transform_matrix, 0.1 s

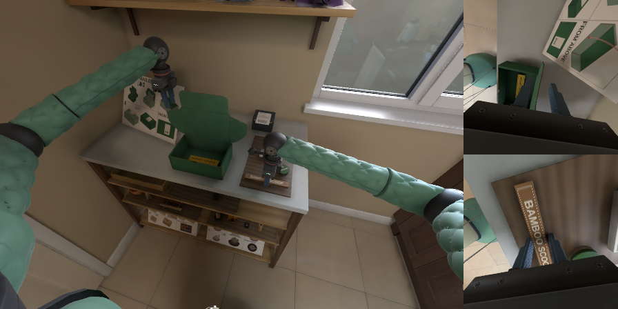R 664 -65 22, 0 0 -100, 99 -13 0, 32. L 840 392 258, 1 0 -100, 99 -13 1, 34. Base. Camera 146 15 671, 70 10 -70, 15 -99 0
right matrix: 0.134 0.991 0.003 0.664 0.991 -0.134 0.002 -0.065 0.002 0.002 -1.000 0.022; gripper: 0.032
left matrix: 0.133 0.991 0.005 0.840 0.991 -0.133 0.000 0.392 0.001 0.005 -1.000 0.258; gripper: 0.034
base: 0.000 0.000 0.000

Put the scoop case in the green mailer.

right matrix: 0.134 0.991 0.002 0.663 0.991 -0.134 0.001 -0.066 0.001 0.002 -1.000 0.023; gripper: 0.027
